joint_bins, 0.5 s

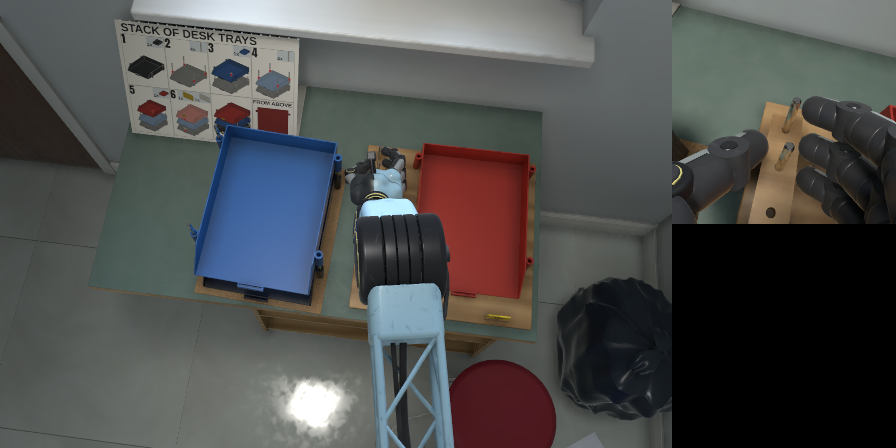R joints -15 78 -1 83 10 -32 79, 940 199 96, 77 10 -63, 21 -97 11, 22, tips 0 -24 175, 30 21 178, 0 21 178, -30 22 178. Torso joints 751. Camera 283 157 1522, 33 7 -94, 21 -98 0

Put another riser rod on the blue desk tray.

128 131 128 125 128 128 127 31 128 128 129 128 127 128 128 127 129 128 127 129 128
